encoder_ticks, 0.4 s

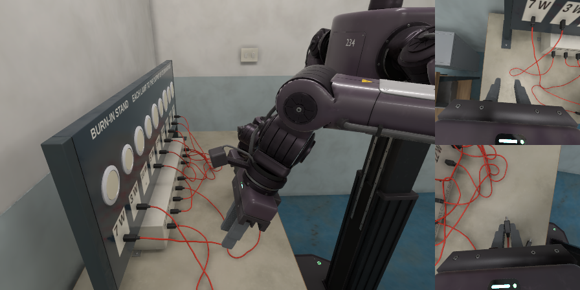R joints 10 19 -49 106 -9 -112 128, 389 -114 107, 13 -43 -89, -96 -29 0, 12. L joints 41 81 -43 121 -71 -20 122, 466 346 258, 41 0 -91, 0 -100 0, 30. Torso joints 849. Base. Camera 495 669 596, -3 -90 -43, -100 3 -1
2167,2260,1495,3248,1948,775,3500,12,2512,2974,1557,3421,1242,1815,3431,30,849,0,0,2048

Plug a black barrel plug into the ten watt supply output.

2098,2327,1686,3355,1803,940,3130,0,2511,2974,1556,3420,1243,1815,3430,30,849,0,0,2048
